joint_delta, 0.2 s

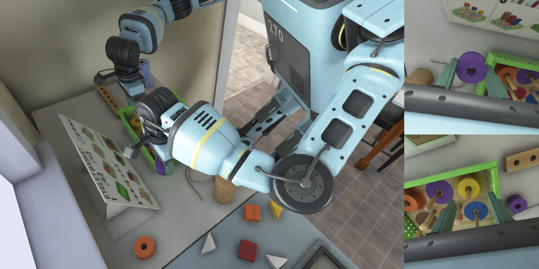R joints 98 13 -85 68 73 -84 35, 573 -58 791, 1 1 -100, 36 -93 0, 57. L joints 79 35 -62 96 60 -97 72, 513 201 794, 0 1 -100, 36 -93 -1, 49. Torso joints 411. Base. Camera 534 567 1327, -22 -63 -75, -96 26 6

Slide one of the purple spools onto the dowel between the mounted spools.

R506568514583507478509508 L528428495467493470531495 B500500500
